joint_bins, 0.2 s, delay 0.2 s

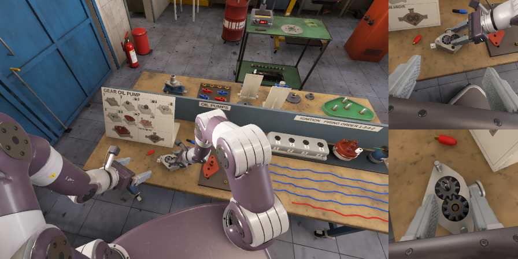R joints -4 45 64 66 132 40 5, 478 -56 60, 47 51 -72, 74 -68 0, 48. L joints 6 3 38 134 122 40 5, 358 95 283, 45 -51 -73, -75 -66 -1, 94. Torso joints 856. Base. Camera 14 -22 904, 58 -18 -79, -30 -95 0

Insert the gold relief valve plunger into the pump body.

136 103 138 148 130 131 122 130 128 128 128 128 128 128 128 255 128 128 128 128
